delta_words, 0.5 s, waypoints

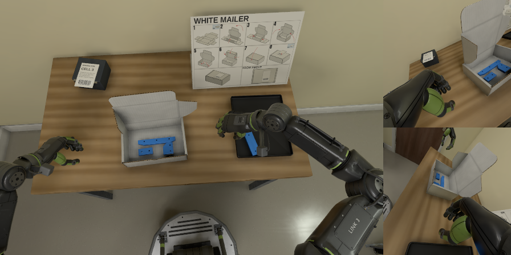R 137 820 282, -1 100 0, -96 0 27, 30, tips 15 25 124, 21 69 126, 4 69 125, -13 69 121, -28 71 109. L -386 798 205, 34 94 -1, -4 0 -100, 26, tips 15 -26 124, 21 -67 125, 4 -67 126, -12 -67 121, -27 -70 109. Base. Camera 938, 0 93 36, 100 0 0

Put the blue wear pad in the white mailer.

R right 111 down 11 away 2 ccw 33 open 1t500500500i500500500m500500500r500500500l500499500 L right 0 open 1t500500500i500500500m500500500r500500500l499499500 B500500500
